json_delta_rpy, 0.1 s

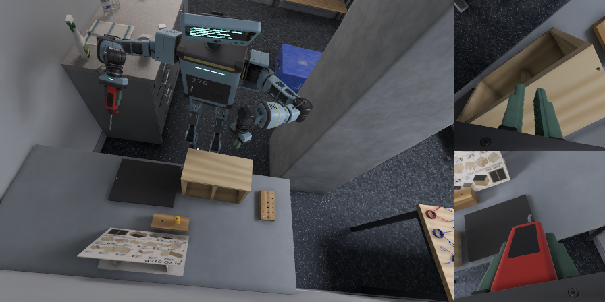R 421 -403 1184, 66 0 -75, 0 -100 0, 42. L 434 232 1096, 15 0 -99, 70 71 10, 14. Base. Camera 1037 147 2058, -50 4 -87, -19 97 15

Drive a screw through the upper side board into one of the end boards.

{"right": {"grip": 0.29}, "base": {"forward": 7.7, "left": 2.4, "turn_left": 2.9}}
